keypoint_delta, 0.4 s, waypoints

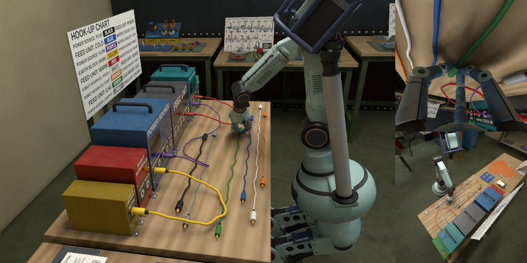R 156 701 1364, -1 91 42, -97 -11 22, 9, tips 0 -26 146, 6 2 147, -5 1 147. Base. Camera 719, -2 46 89, 100 5 0

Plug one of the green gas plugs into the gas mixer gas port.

R491457514509500502483498503t500519491i473487478m528485478 B500500500
